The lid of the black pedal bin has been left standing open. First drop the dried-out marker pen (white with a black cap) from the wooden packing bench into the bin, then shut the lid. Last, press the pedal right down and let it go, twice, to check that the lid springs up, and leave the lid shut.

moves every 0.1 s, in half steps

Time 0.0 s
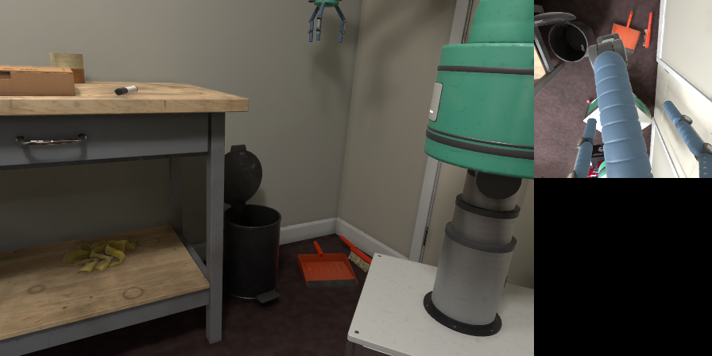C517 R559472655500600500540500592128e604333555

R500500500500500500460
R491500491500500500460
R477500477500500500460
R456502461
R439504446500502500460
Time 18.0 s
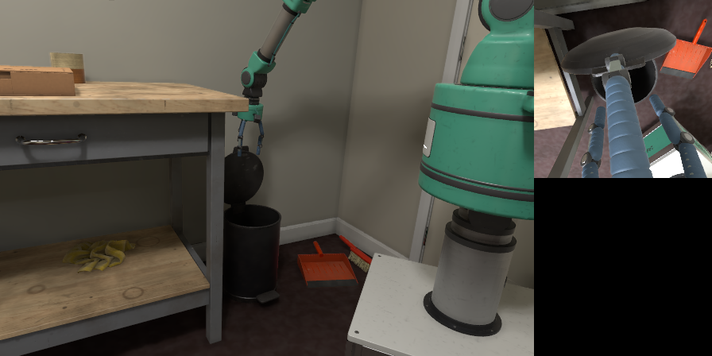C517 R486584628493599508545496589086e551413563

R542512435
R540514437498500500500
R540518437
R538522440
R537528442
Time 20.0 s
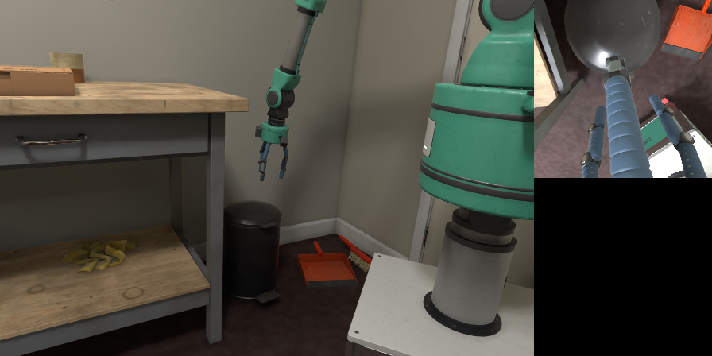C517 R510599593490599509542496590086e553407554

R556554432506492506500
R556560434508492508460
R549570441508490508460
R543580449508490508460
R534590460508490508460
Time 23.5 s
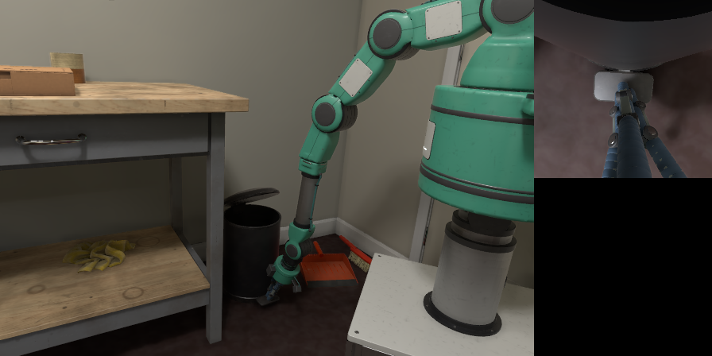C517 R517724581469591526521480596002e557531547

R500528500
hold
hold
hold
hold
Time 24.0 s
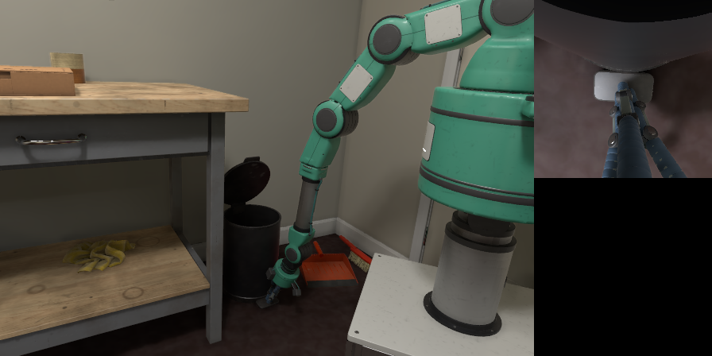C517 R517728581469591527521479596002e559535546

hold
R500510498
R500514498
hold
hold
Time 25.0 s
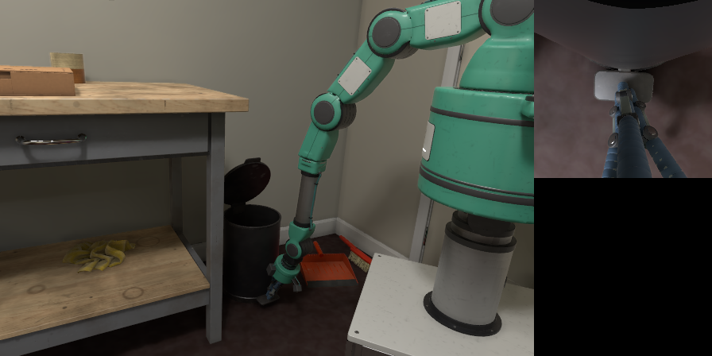C517 R517722581469591526521479596002e556528548

R500470502
R500482500
hold
hold
hold
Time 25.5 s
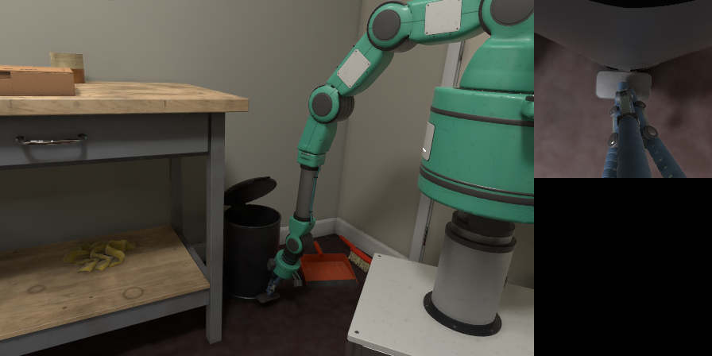C517 R517718581469591526521480596002e555524549

hold
hold
hold
hold
hold
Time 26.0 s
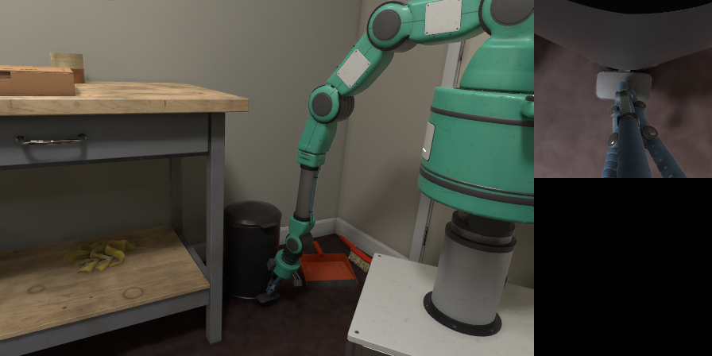C517 R517718581469591526521480596002e555523549

R500512500
R500526500
R502534500
R500534500
R500538500
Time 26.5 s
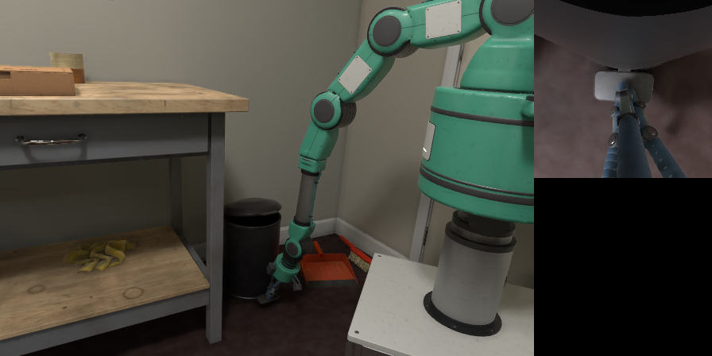C517 R517723581469591526521480596002e557529548

R500540500
R500536500
R500530500
hold
hold
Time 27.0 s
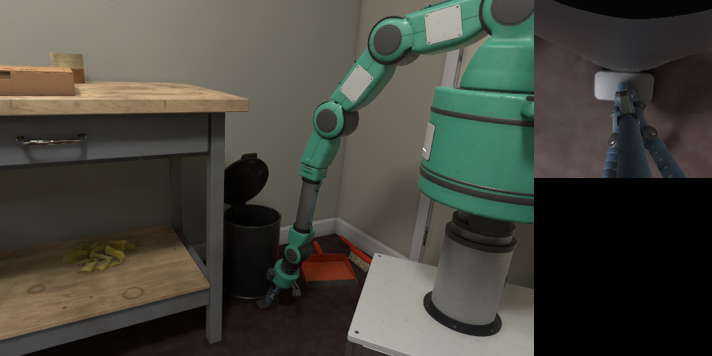C517 R517728581469591527521479596002e559535545

hold
hold
R500494498
R500476498
R500454500
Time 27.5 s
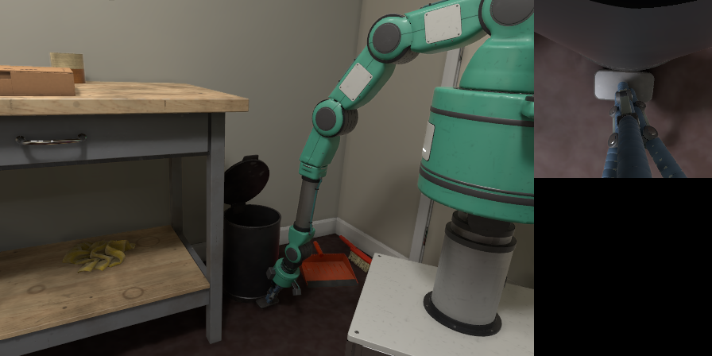C517 R517726580469591526521479596002e558532546

R500442502
R502440500
R504440496
R511438489
R523436481
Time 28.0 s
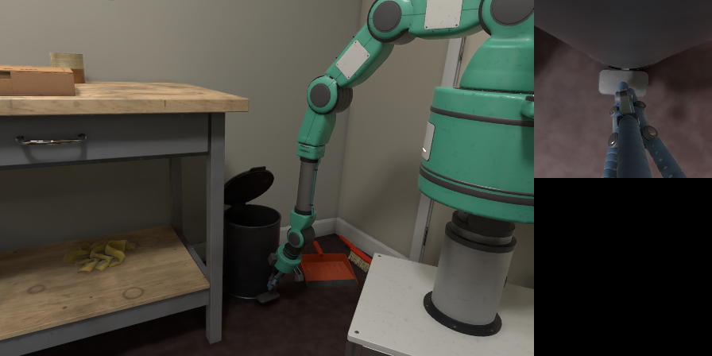C517 R519710579469591526521479596002e553515551

R534432470
R544428463500500500540
R548426459500500500540
R548426459500500500540
R544430461500500498540
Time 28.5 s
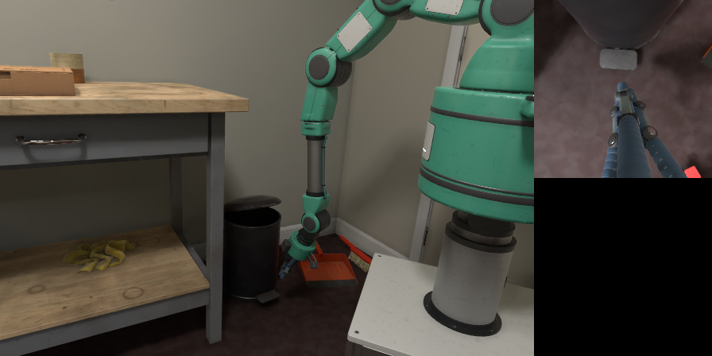C517 R530690570468591527521479596002e550495553

R540436466500500498540
R530452474500500500540e492454508
R521468483498500500540
R511486491498500500540
R504494498500500500540
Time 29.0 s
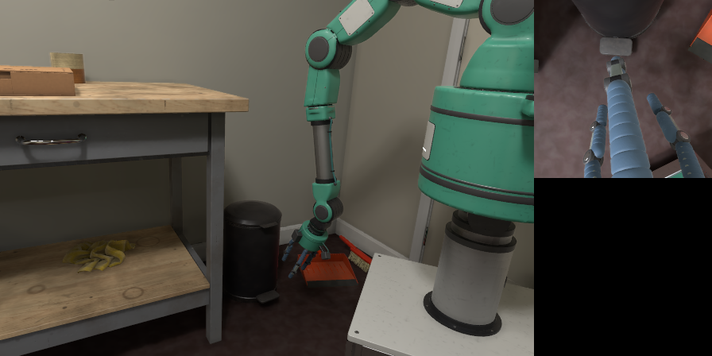C517 R537678564469591526521480596091e549484554

R502500498500500500537
hold
R500500500
hold
hold
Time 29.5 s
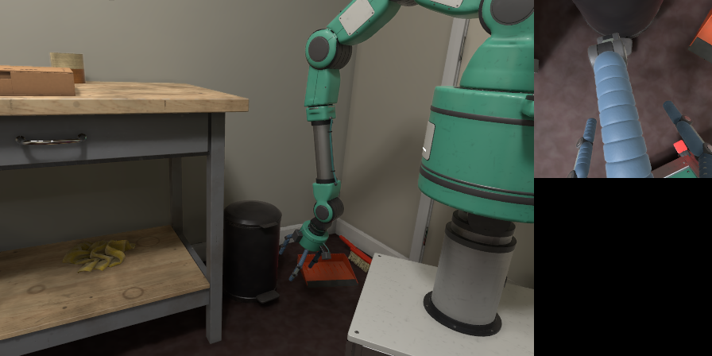C517 R537678564469591526521480596128e549484554

hold
hold
hold
hold
hold
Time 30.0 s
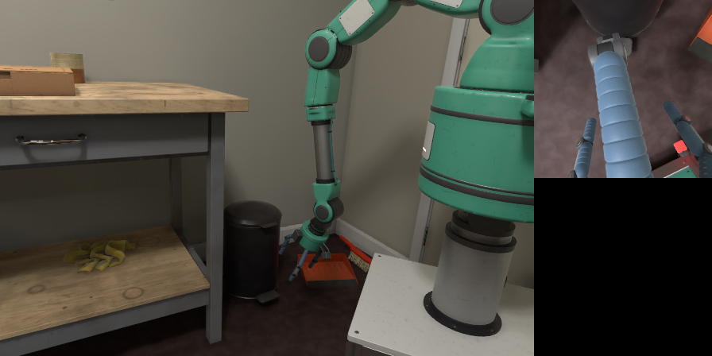C517 R537678564469591526521480596128e549484554

done
